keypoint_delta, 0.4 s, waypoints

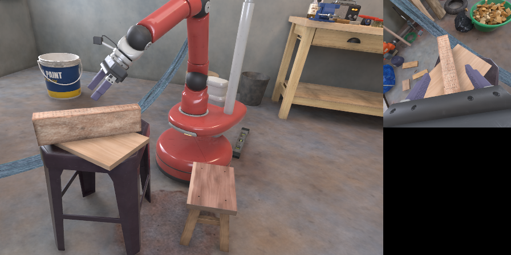R -287 291 730, -60 74 -30, -44 0 90, 85. Camera 935, 5 47 88, 100 -10 0

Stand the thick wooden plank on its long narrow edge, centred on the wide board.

R507482503501500500501500500
